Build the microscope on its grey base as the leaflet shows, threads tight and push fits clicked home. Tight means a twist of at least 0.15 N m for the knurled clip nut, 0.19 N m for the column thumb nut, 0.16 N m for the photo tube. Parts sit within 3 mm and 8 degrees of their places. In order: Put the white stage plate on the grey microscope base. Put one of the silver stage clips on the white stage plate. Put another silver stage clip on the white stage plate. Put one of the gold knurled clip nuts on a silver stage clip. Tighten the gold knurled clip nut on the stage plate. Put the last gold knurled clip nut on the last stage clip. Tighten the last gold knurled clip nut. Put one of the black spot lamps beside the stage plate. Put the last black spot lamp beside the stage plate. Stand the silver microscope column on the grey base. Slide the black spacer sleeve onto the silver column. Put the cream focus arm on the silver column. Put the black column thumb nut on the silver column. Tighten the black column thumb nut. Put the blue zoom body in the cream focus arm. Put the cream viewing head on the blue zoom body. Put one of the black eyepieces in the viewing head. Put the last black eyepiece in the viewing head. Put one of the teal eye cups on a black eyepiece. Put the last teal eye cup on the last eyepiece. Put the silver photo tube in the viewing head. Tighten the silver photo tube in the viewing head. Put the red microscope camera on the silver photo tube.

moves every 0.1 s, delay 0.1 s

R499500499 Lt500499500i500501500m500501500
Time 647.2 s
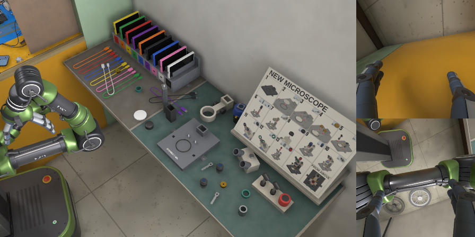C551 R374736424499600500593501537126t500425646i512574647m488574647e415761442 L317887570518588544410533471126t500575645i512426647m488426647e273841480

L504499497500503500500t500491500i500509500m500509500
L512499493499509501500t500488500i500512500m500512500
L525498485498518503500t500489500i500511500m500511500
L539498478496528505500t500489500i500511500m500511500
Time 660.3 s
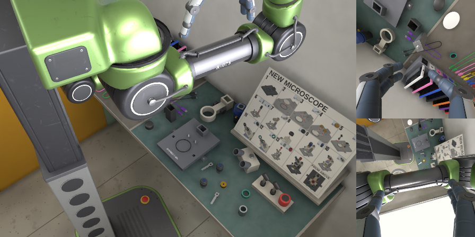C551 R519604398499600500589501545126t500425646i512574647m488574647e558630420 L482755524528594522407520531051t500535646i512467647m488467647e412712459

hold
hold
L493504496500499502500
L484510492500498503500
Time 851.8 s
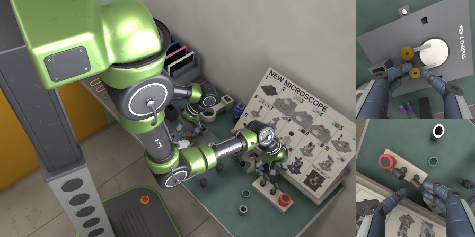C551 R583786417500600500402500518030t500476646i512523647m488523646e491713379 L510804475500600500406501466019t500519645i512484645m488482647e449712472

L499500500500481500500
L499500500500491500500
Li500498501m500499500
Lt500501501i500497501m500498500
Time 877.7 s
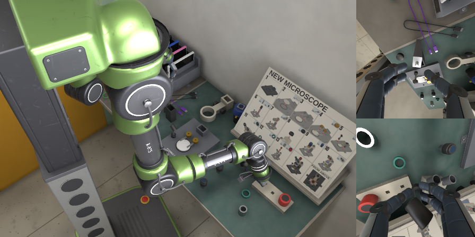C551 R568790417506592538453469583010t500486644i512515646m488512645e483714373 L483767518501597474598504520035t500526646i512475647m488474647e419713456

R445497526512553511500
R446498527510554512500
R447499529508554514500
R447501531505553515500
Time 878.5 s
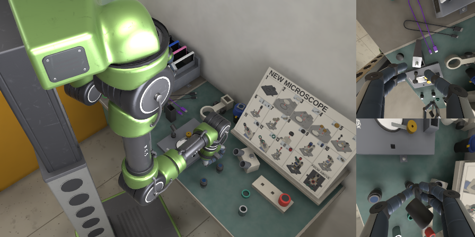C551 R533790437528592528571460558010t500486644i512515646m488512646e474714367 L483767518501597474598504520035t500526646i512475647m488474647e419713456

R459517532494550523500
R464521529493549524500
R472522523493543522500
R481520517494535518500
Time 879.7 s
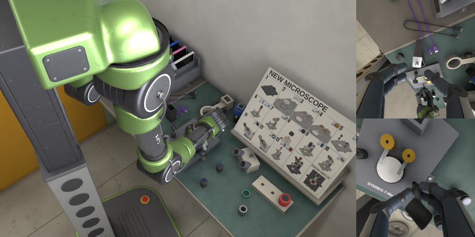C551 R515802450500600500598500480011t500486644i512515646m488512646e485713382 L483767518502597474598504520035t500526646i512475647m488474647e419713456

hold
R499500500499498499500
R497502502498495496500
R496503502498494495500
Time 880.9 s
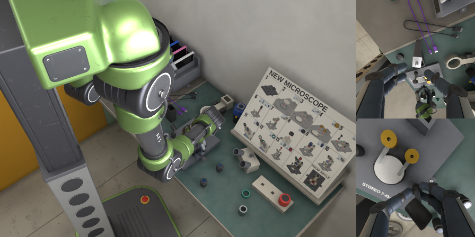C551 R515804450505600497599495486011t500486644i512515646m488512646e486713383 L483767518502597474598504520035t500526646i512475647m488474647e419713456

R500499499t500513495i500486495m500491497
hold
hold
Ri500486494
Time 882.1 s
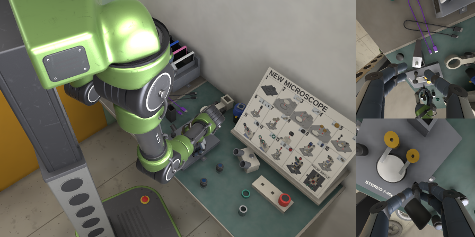C551 R514802450505600497599495487011t500485645i512515646m488512646e485713382 L483767518502597474598504520035t500526646i512475647m488474647e419713456

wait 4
R500499500501500501500
R500500500
R500503500501501501500
R499505500
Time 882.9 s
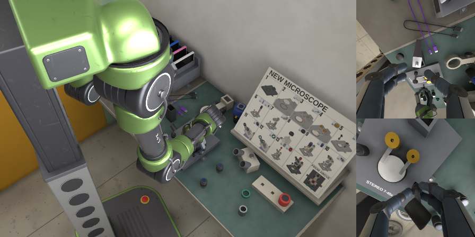C551 R514802450504600498599496487011t500485645i512515646m488512646e485713382 L483767518502597474598504520035t500526646i512475647m488474647e419713456

R499505500
R499504500
R500503499
hold
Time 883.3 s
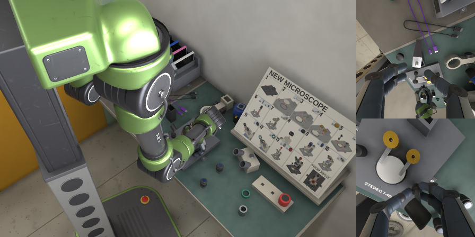C551 R514804451503600498599496486011t500485645i512515646m488512646e486713383 L483767518502597474598504520035t500526646i512475647m488474647e419713456

R500500499
hold
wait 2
R499501500
R499503500
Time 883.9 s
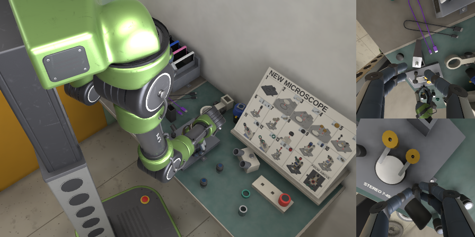C551 R514804450503600498599496486011t500485645i512515646m488512646e486713383 L483767518502597474598504520035t500526646i512475647m488474647e419713456

R500505499
R500506499
R500505499
hold
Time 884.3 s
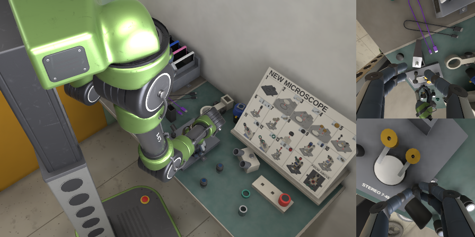C551 R514806450503600498599496486011t500485645i512515646m488512646e486713384 L483767518502597474598504520035t500526646i512475647m488474647e419713456

hold
hold
Rt500509497i500490496m500495498 L500505501
R499499499t500504498i500495498m500498499 L500512503
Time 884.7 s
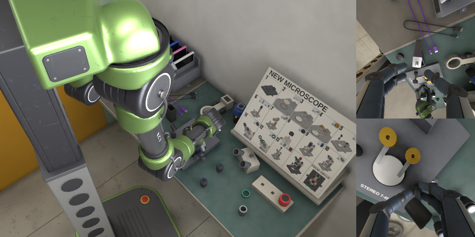C551 R514806450503600498599496486011t500485645i512515646m488512646e486713384 L483767518502597474598504520035t500526646i512475647m488474647e419713456

Rt500499500i500501500m500501500 L500519503
R499497499t500498500i500502500m500502500 L500524502
R499493499t500497500i500503500m500503500 L500524501
R499488499t500497500i500504500m500504500 L499521500
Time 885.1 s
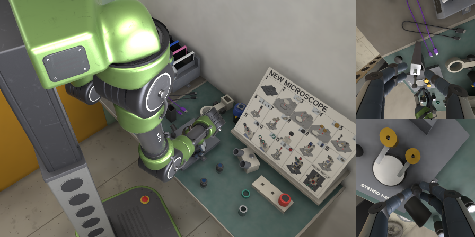C551 R514806450503600498599496486015t500483645i512517647m488514646e486713384 L484773519501596474598504520035t500526646i512475647m488474647e420713457

R499481499t500494500i500506500m500507500 L499515499
R499476499i500504500m500507500 L499510499
R499472499
R499471499i500501500
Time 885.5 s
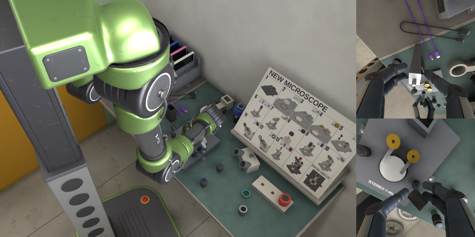C551 R514798450504600498599496486027t500477645i512522646m488522646e484713381 L484779519501596474598504520035t500526646i512475647m488474647e420713458

R499469499
R500469499t500499501m500501501
R499474499
R499481499
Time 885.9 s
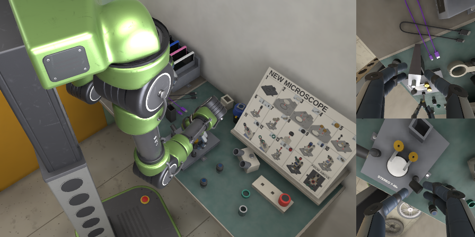C551 R514789450504600499599496486029t500476645i512523647m488523647e483714379 L484779519502597474598504520035t500526646i512475647m488474647e420713458

R499489500
hold
R500498500
R500499499
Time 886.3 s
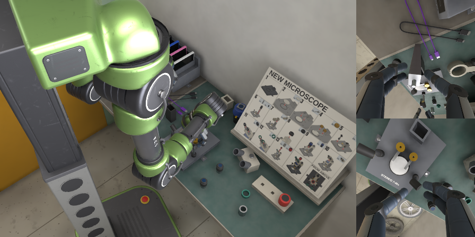C551 R514785450503600498599496486030t500476646i512523647m488523647e482714378 L484779519502597474598504520035t500526646i512475647m488474647e420713457

hold
hold
hold
hold
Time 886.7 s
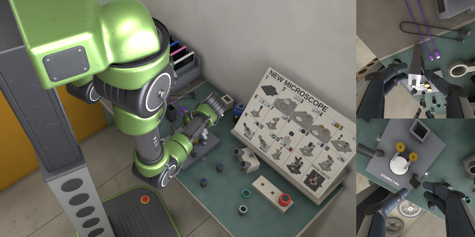C551 R514785450503600498599496486030t500476646i512523647m488523647e482714378 L484779519502597474598504520035t500526646i512475647m488474647e420713457

L499500498
hold
hold
L500499499
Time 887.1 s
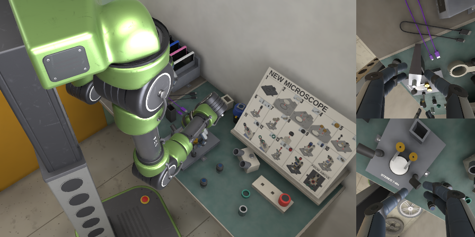C551 R514785450503600498599496486030t500476646i512523647m488523647e482714378 L483779519502597474598504520035t500526646i512475647m488474647e420713457

hold
hold
hold
hold
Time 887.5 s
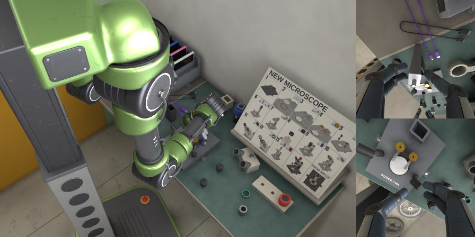C551 R514785450503600498599496486030t500476646i512523647m488523647e482714378 L484779519502597474598504520035t500526646i512475647m488474647e420713457

hold
Lt500492500i500509500m500508500
Lt500487500i500513500m500512500
Lt500488500i500513500m500513500
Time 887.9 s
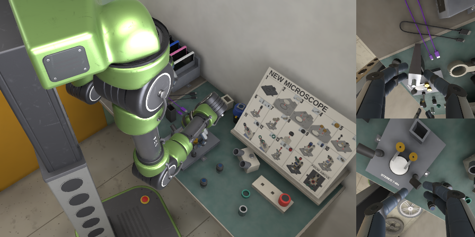C551 R514785450503600498599496486030t500476646i512523647m488523647e482714378 L484779519502597474598504520027t500522646i512479647m488478647e420713457

Lt500497499i500503499m500502499
Lt500487493i500510495m500508496
Lt500476486i500518490m500517491
Lt500472483i500523488m500522489
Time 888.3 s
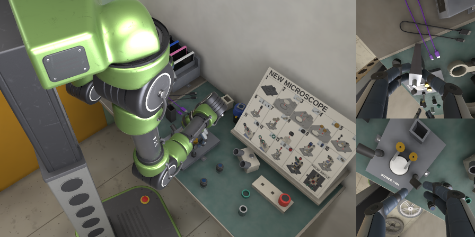C551 R514785450503600498599496486030t500476646i512523647m488523647e482714378 L484779519501597474598504520017t500517645i512483647m488482647e420713457

Lt500473485m500522490
Li500525489m500524490
hold
hold
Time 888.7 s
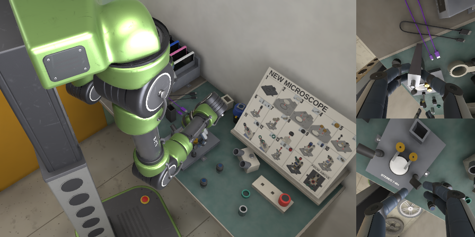C551 R514785450503600498599496486030t500476646i512523647m488523647e482714378 L484779519501597474598504520016t500515644i512483646m488483646e420713457

hold
hold
hold
L499497499
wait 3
R499497498502493498500t500497500i500503500m500503500 L500496500
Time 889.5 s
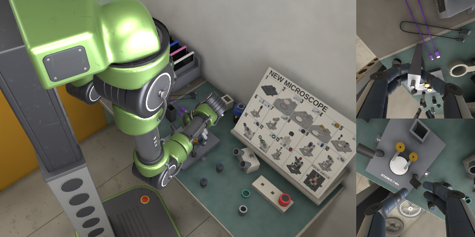C551 R514785450503600498599496486030t500476646i512523647m488523647e482714378 L484779519502597474598504520016t500515644i512483646m488483646e420713457

R498494495504485495500t500493500i500507500m500507500 L500492499501502500500
R497491492508472491500 L501486499505508500500
R498489489510462488500 L502482496510516500500
R500491487511454486500i500502500 L504477494517528499500
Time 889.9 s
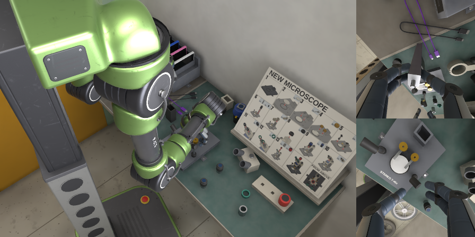C551 R514784449508600504600492501041t500470646i512528647m488528647e481714376 L484777519501597475599504517016t500515644i512483646m488483646e420713457

R503495487511450485500 L507476491522539499500
R506499487510448486500 L510477488526546499500
R509501488509446487500 L512480486527549499500
R511502488507445487500 L513483485527549499500
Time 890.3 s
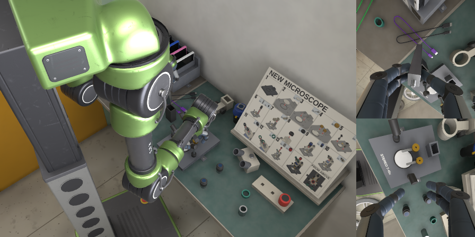C551 R516782445516595527576470557044t500469646i512530647m488530647e475714366 L486769517496600504595505471016t500515644i512483646m488483646e414712454

R512503489506445487500 L512486484526550499500t500475487i500526488m500525489
R512503489505445487500 L512489484526550499500
R512504490504445488500 L513491484526550499500
R513504490502445487500 L513494484526550499500
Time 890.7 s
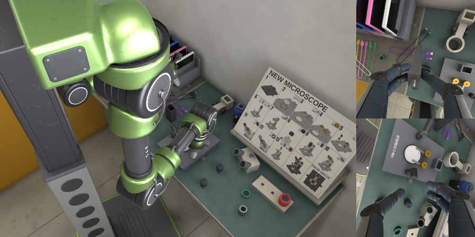C551 R519783443509591541530458586044t500469646i512530647m488530647e473714363 L491765513506595531569519430016t500515644i512483646m488483646e408711453

R513504491501445487500 L513495485526550499500
R513504491500445487500 L512496485526551499500
R513503492499445487500 L512496485526551499500
R513503493498445486500 L511497485525551499500
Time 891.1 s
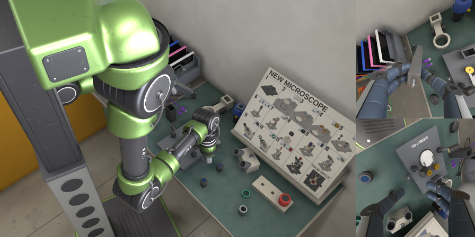C551 R524784440493589545466456583044t500469646i512530647m488530647e471713362 L496763508531582548520544413015t500515644i512483646m488483646e400709454

R513503493497445486500 L511497486525551499500
R513504494496446485500 L511497486525551499500
R512504494495446485500 L512497487526551500500
R511504495494446484500 L512497487526551500500
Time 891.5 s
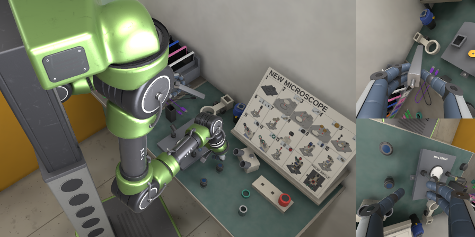C551 R528785438481592533417467544044t500469646i512530647m488530647e470713362 L501762504560567543472568432015t500515644i512483646m488483646e395707453

R511503496494447484500 L513497487526551501500
R510503496493447483500 L513496487526551501500
R510503497492449482500 L514496487526551501500
R508503497493455483500 L514496487526551502500
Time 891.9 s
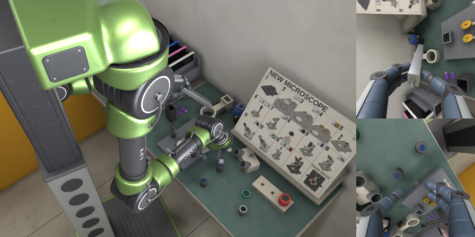C551 R532787436483597514402485486044t500469646i512530647m488530647e469713361 L506761499579558519444581483015t500515644i512483646m488483646e395707453

R506502498494464486500 L514496487526550502500
R504501498496475490500 L515495487526550502500
R502501499497484493500 L515495486526550503500
L516496486527550503500t500475488m500525488
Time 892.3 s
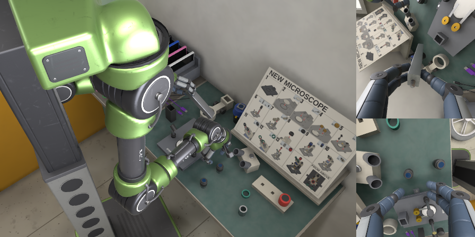C551 R535788435496600502417498444044t500469646i512530647m488530647e468713360 L511760494579560488449576541015t500515644i512483646m488483646e399708455

R500500499500496499500 L516496486527550503500
L516497486527550503500
L516497485527550504500
L516498486527549504500
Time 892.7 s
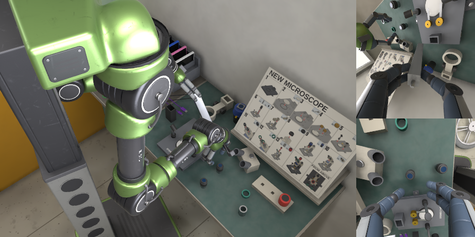C551 R535788435499600501422500438044t500469646i512530647m488530647e468713359 L517759489562570466485554583016t500515644i512483646m488483646e405711460

L516500486528549504500
L515503486528549504500
L513505487527548504500
L510507489525543504500
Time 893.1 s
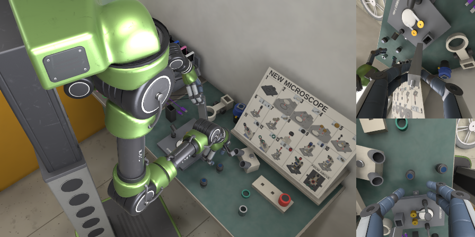C551 R536788435499600501422500438044t500469646i512530647m488530647e468713359 L522760484536586463535525590016t500515644i512483646m488483646e413713465

L507507492521536503500
L504506495515525502500
L501504497509516502500
L500501499505508501500
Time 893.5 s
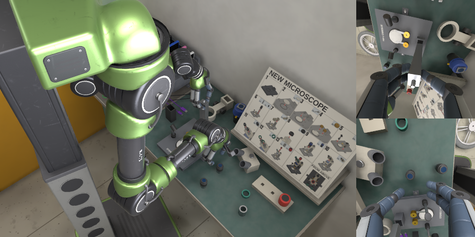C551 R536788435499600501422500438044t500469646i512530647m488530647e468713359 L525763481517595475571506570016t500516644i512483646m488483646e418714468

hold
hold
hold
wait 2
L498499499
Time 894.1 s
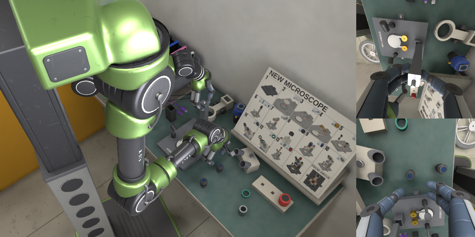C551 R536788435499600501422500438044t500469646i512530647m488530647e468713359 L525764481514596478576504565016t500516644i512483646m488483646e419714468

L498500499
L498500499500501500500
hold
hold
Lt500475489i500526487m500525488
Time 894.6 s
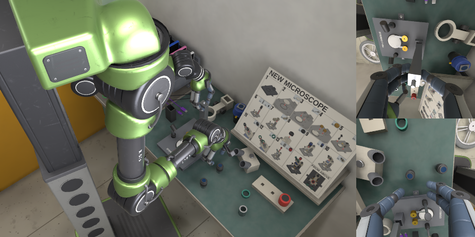C551 R536788435499600501422500438044t500469646i512530647m488530647e468713359 L525764481514596478576504564016t500516644i512483646m488483646e418714468

hold
hold
hold
Lt500473487m500523489
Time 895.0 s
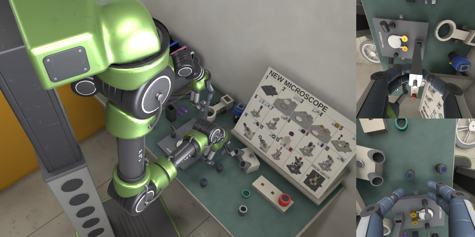C551 R536788435499600501422500438044t500469646i512530647m488530647e468713359 L525764481514596478577504564016t500517645i512485646m488484646e418714468

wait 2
L499498501501498499500
L499498503501497498500
L498499503501497497500
L498499502i500524489
